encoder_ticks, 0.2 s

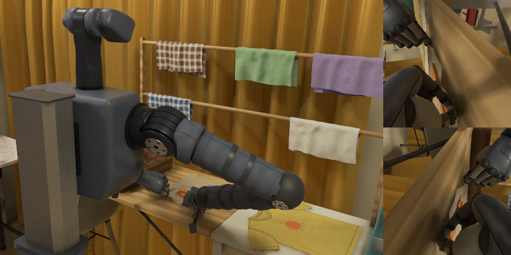R joints 32 68 -85 127 -27 -29 19, 409 -178 12, 76 -9 -64, 12 99 0, 0, tips 16 41 122, 16 55 124, 7 45 63, -10 42 56, -22 42 51. L joints 74 32 -125 116 -22 -39 37, 449 -2 12, 76 -11 -64, 14 99 0, 0, tips 15 -40 123, 16 -54 124, 7 -45 63, -10 -43 56, -22 -42 51. Torso joints 703. Base. Camera -715 -689 680, 86 43 -28, 46 -89 4
2415,2820,1078,3498,1737,1717,2263,0,16,41,122,16,55,124,7,45,63,-10,42,56,-22,42,51,2894,2408,629,3363,1801,1609,2473,0,15,-40,123,16,-54,124,7,-45,63,-10,-43,56,-22,-42,51,703,0,0,2048

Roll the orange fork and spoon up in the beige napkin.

2419,2817,1074,3496,1746,1717,2258,0,17,49,119,17,47,121,7,45,63,-10,42,56,-21,41,52,2894,2407,629,3361,1804,1613,2474,0,17,-48,120,18,-46,120,7,-45,63,-10,-44,56,-21,-41,51,702,0,0,2048
